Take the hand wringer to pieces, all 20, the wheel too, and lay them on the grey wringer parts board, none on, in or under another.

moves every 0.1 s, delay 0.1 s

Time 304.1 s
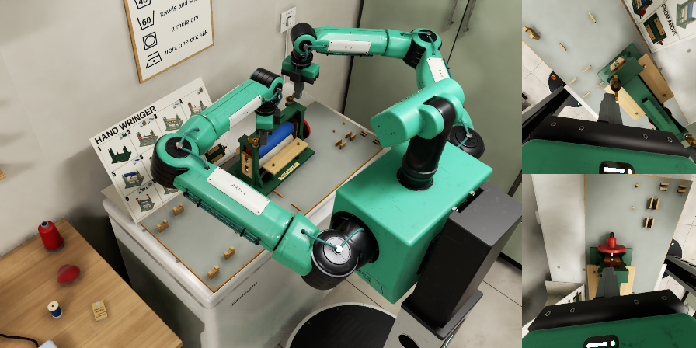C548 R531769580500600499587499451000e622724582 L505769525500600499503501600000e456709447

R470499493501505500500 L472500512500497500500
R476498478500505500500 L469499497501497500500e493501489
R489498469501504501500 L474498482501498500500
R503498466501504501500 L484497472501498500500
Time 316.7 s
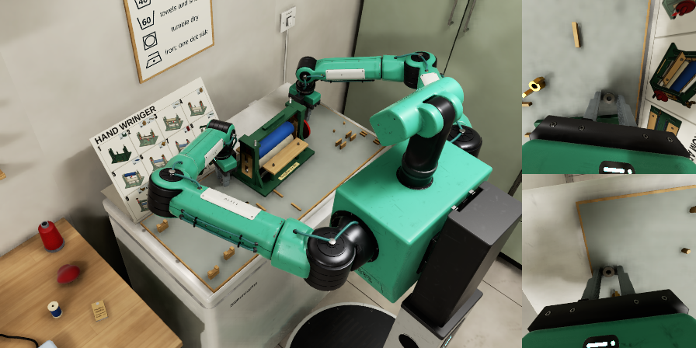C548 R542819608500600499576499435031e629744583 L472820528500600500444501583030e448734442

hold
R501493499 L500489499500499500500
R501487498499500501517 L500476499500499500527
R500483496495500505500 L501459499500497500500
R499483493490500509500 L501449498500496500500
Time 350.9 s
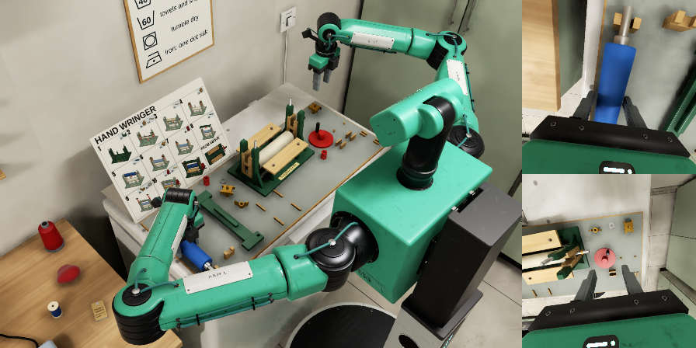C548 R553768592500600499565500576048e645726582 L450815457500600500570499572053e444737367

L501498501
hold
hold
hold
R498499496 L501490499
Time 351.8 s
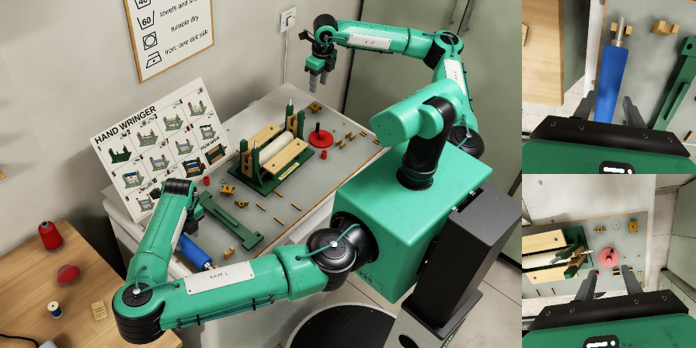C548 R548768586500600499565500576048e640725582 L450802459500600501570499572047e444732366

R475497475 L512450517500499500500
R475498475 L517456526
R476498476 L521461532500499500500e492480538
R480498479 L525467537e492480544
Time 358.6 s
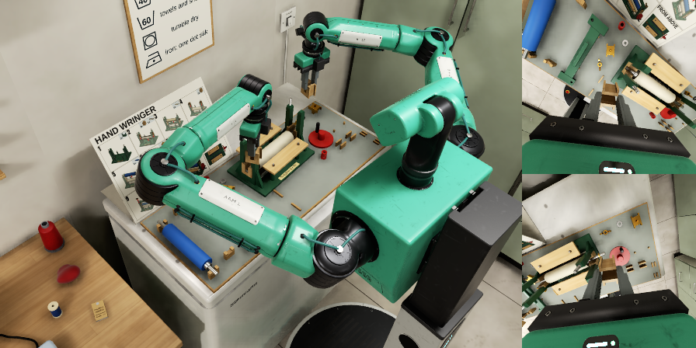C548 R543767587500600499585500553028e636725583 L497768507500600500523500597028e447707427

R512533514501514500500 L503530482500481500500
R511534512500514500500 L504531483500481500500
R510535512500515500500 L503531483500481500500
R510535512500514500500 L503531484500482499500e496511495
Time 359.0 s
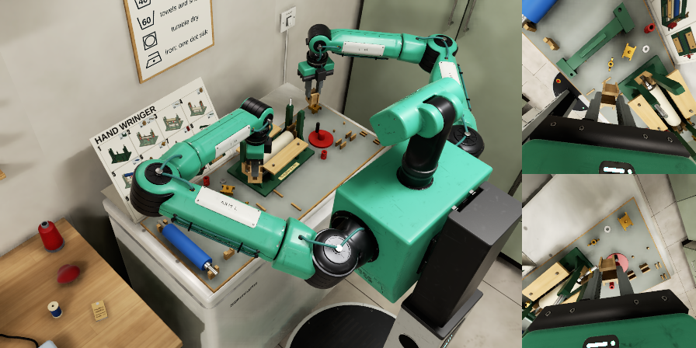C548 R548782593501600499594500534028e641731583 L499781499500600500495500600028e445712424

R510535512500514500500 L503532484500482499500
R509535511500514500500 L503531484500481500500
R508535509501514500500e503511501 L503532485500481500500
R506534507501513501500e501510500 L502532487500481500500e497510499
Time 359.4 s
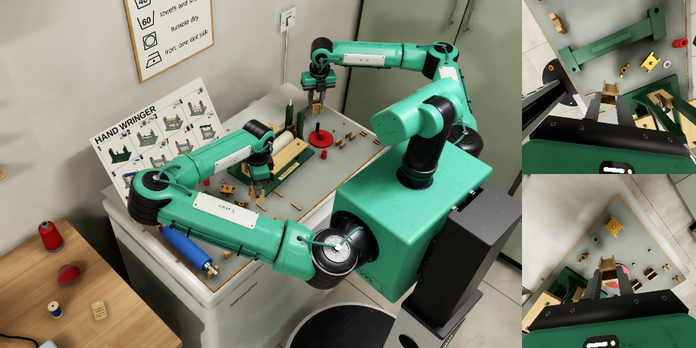C548 R552798598501600499599499514028e643737583 L500795493500600500468500595028e443717422

R504530504500511501500 L502533489500482500500e497518502
R502524502500507500500 L501531493500484500500e497521503
R501516500501504500500 L501526496500488500500e498518504
R500509498 L500517498e500510505
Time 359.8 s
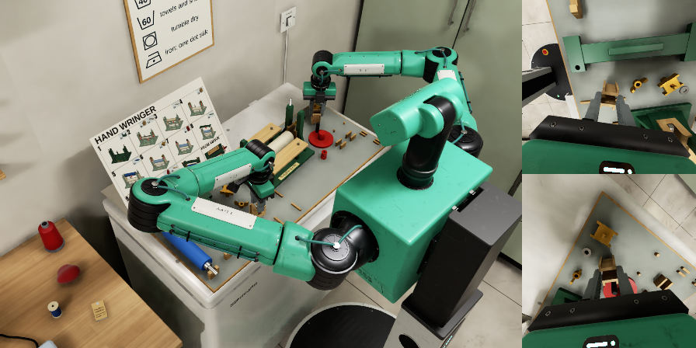C548 R553810601500600499600500500028e643741583 L500808490500600500445500584028e442724423

R500502498500500500514 L501508499501499500514
R500500499500500500510 L500506499500500500510
hold
hold
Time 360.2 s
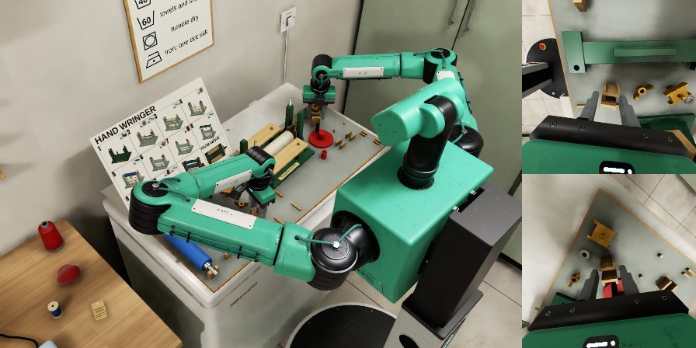C548 R553812600500600500600500499038e643741582 L500812489500600500443500582038e442725424

L500498499501500500500
hold
hold
hold
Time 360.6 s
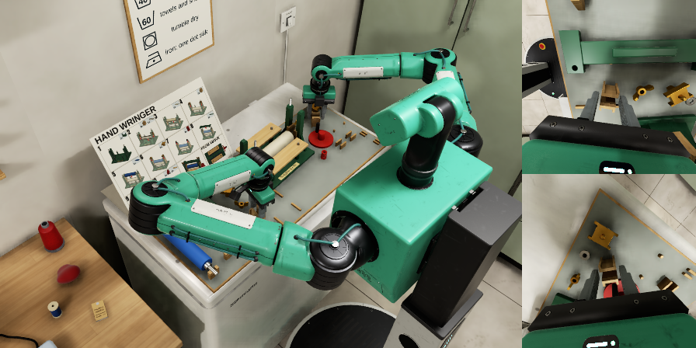C548 R553811600500600500600500499038e643741583 L500812490500600500443500582038e442725424

hold
R500490499 L501489499
R501480499500501500538 L502478500500499500517
R502470498500507500500 L508469510500497500500
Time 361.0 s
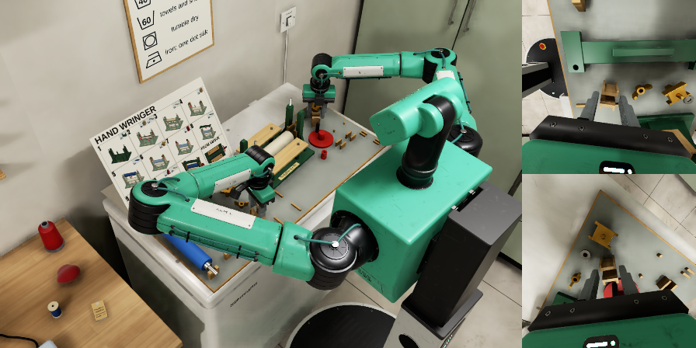C548 R553808601500600500600500498045e644739582 L500808490500600500443500582053e442723423

R504465498500514500500 L515466521500495500500
R505463500500517500500 L522469534500494500500e515482536
R506463500500518500500 L526474541500494500500e519485544
R507462498499518500500 L527480545500493500500e522490547
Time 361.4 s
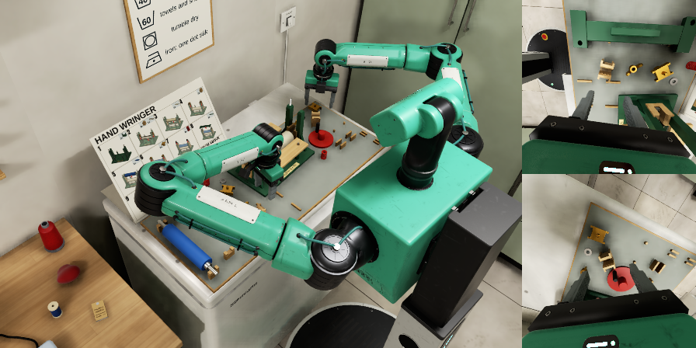C548 R555793600500600500597500476076e646734582 L509795503500600500436500577055e448716436

R508461498500517500500 L525483546500493500500e524493546
R508462498500517500500 L522487548500493500500
R508462498500518500500 L520489550501493500500
R508463498500518500500 L518494549501494500500
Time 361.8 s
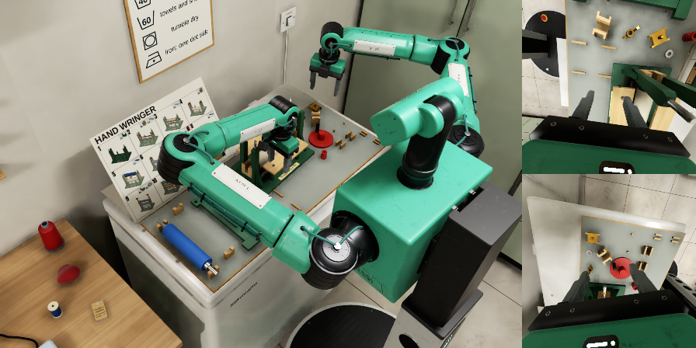C548 R558777600500600500588500452076e649729581 L518789524500600500429500570055e459714455

R507465498500516500500 L515496545501494500500
R505472498500512500500 L510497533501495500500
R504481498500508500500 L505498520
R502489497500505500500 L501499509501499500500
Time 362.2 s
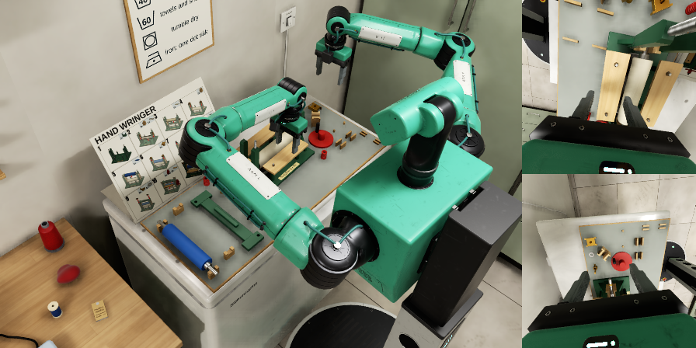C548 R561766600500600500577500436076e651725581 L523788539500600500424500565055e468715466

hold
hold
hold
R500499499
L500501498
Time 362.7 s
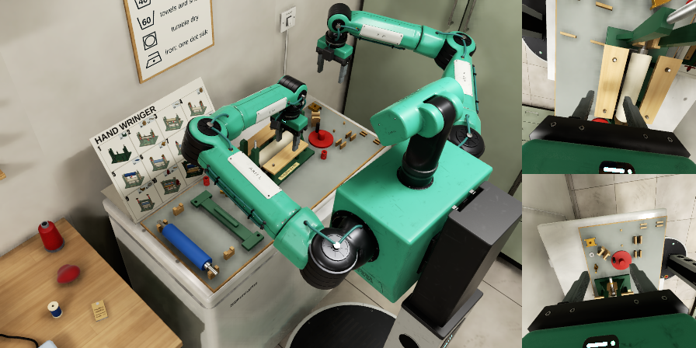C548 R561765600500600500576500435076e651725581 L523788540500600500424500565055e468715467

L500507498
L499514498
L499522499
L500526499
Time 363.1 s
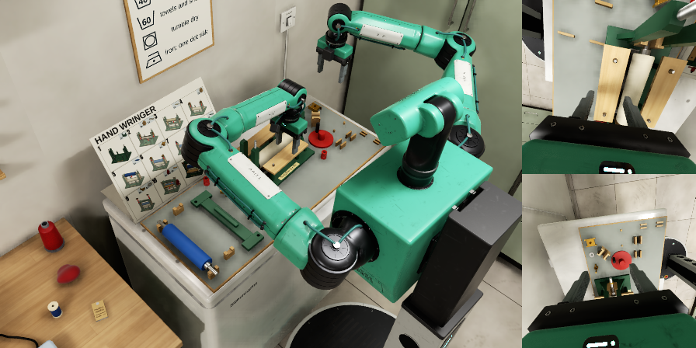C548 R561765600500600500576500435076e651725581 L523794540500600500424500565055e468718467

L500522498
L500514498
L500506498
hold
